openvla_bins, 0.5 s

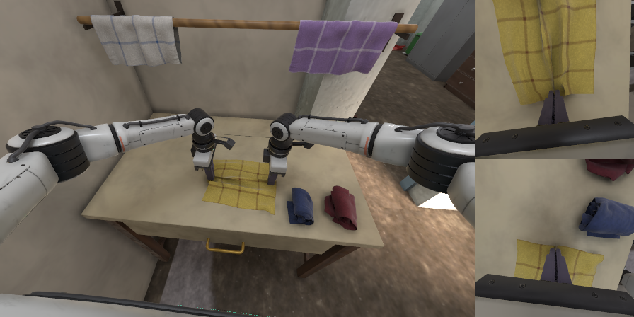R 126 85 676, 0 66 75, -11 75 -65, 2. L -103 69 691, 0 66 75, -11 75 -65, 2. Base. Head 6 49. Camera 1357, 0 -66 -75

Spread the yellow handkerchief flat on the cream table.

128 103 99 134 128 127 11 128 103 100 133 128 127 9 128 128 128 128 128
